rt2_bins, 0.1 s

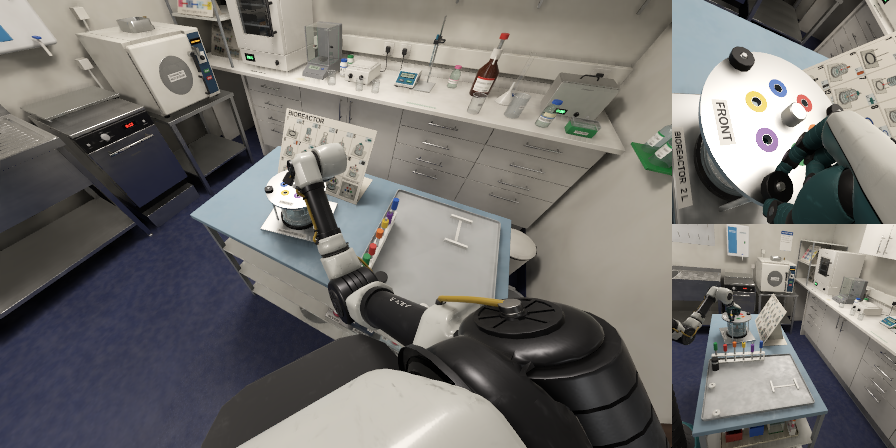R 586 -187 181, 0 0 -100, 99 12 0, 11, tips 14 29 124, 16 65 125, 7 45 63, -10 43 56, -22 41 51. Base. Head -25 50. Camera 63 -35 688, 58 -27 -77, -42 -91 0

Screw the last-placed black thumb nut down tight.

0 128 128 128 128 128 122 255 128 128 128 128 128 128 128 128 128 128 128 128 128 128 128 128 128 128 128 128
